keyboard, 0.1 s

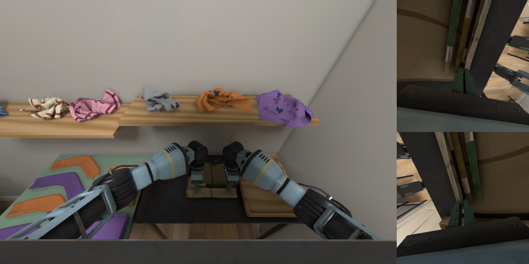R 149 637 298, -1 94 -34, 3 34 94, 7. L -8 637 301, -1 94 -33, 0 -33 -94, 2. Base. Head 0 42. Camera 680, 0 67 74, 100 0 0

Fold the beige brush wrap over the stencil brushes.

R> f2 w3 k1 x1 L> f2 w3 k1
